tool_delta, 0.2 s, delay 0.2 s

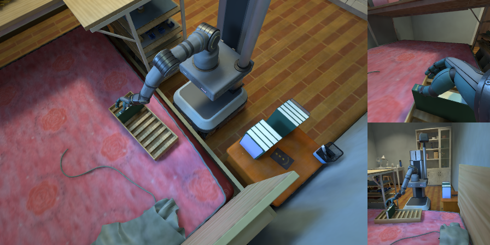R -472 956 519, -60 67 -44, -64 -8 76, 33, tips 13 17 104, 18 62 106, 3 62 106. Base. Camera 1135, -7 92 40, 100 8 0

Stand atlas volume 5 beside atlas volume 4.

R496499519500500500501t500500500i500500500m500501500 B500500500
